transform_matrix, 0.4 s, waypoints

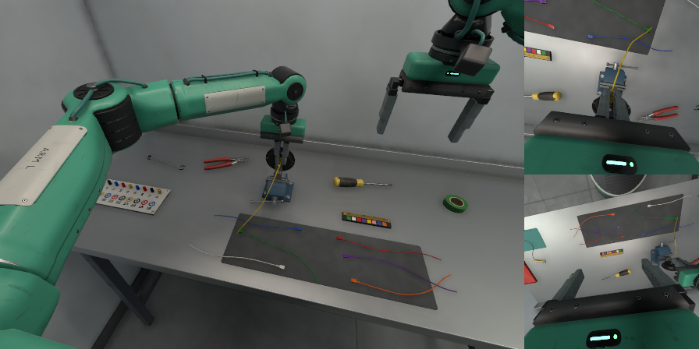R 564 -164 1191, 0 0 -100, 0 100 0, 110. L 682 92 991, -4 0 -100, 0 100 0, 8. Camera 130 19 1424, 73 17 -66, 22 -97 0
right matrix: -1.000 0.001 0.001 0.564 0.001 1.000 -0.001 -0.164 -0.001 -0.001 -1.000 1.191; gripper: 0.110
left matrix: -0.999 0.002 -0.040 0.682 0.002 1.000 0.002 0.092 0.040 0.001 -0.999 0.991; gripper: 0.008

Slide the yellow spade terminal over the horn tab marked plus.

right matrix: -1.000 0.001 -0.001 0.569 0.001 1.000 -0.001 -0.164 0.001 -0.001 -1.000 1.189
left matrix: -1.000 -0.003 0.004 0.690 -0.003 1.000 -0.005 0.092 -0.004 -0.005 -1.000 0.989; gripper: 0.000
